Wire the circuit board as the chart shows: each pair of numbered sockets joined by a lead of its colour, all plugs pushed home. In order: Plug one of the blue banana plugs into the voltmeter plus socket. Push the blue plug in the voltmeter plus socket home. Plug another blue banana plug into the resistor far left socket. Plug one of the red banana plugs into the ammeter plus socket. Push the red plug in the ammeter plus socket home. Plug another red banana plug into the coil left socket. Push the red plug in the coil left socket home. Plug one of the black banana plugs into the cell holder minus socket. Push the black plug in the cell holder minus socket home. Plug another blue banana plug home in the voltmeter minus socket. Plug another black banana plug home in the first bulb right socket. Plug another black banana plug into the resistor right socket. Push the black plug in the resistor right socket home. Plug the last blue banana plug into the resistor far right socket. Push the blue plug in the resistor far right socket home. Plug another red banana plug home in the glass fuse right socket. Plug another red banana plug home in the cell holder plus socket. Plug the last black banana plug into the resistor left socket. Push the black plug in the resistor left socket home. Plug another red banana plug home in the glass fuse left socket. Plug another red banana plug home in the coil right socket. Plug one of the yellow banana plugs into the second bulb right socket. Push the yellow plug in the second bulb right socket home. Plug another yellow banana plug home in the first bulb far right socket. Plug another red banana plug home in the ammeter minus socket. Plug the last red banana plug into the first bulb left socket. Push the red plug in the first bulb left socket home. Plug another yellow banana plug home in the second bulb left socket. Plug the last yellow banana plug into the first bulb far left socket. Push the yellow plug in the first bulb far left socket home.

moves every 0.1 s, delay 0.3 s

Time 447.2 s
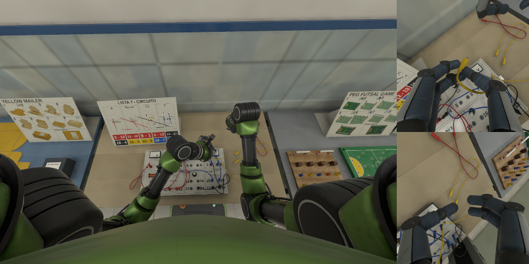C562 R556674338549587503580456459015t500483630i512516631m488515631e554657254 L510672323523576560579522442000t500506643i512487647m488499641e436656234 E500562

R512513478495457475500 L491538487471465515500t500482490m500506497
R511513477494458476500 L494539491473466516500t500481490m500507497
R511515477492458476500 L496536494476469516500t500480489i500528485m500508496
R511515476490459477500 L498533496479472515500
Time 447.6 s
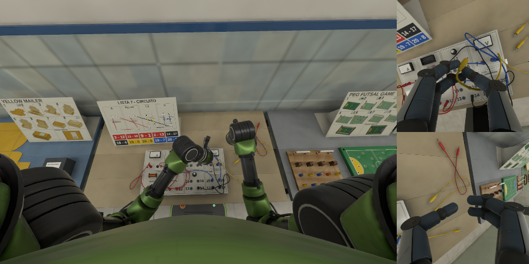C562 R561677332563571531575434497015t500483630i512515630m488515631e558657236 L503683313494595532594516470000t500506643i512487647m488500641e438657238 E500562

R510516476488459477500 L499527498483478513500
R510516475487459477500 L499521500488484510500
R510518475485459477500 L499514500492490506500
R510518474484460477500 Lt500485493i500525488m500504498
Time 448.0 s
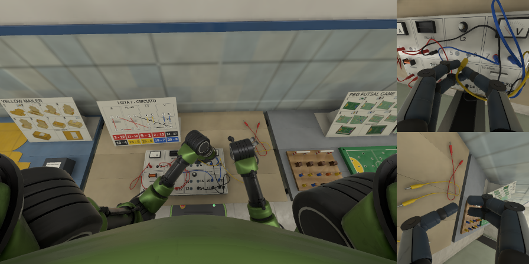C562 R564681325560558556548419533015t500483630i512515630m488515630e563653219 L501695310471596497596529498000t500506643i512487647m488500641e446657248 E500562

R510519474482460478500 Lt500491496i500521490m500500501
R509520473481461478500 L500501500500499501500t500495499i500517493m500496502
R509521473479461479500 L500501500m500497501
R509521473478461479500 Lt500493498
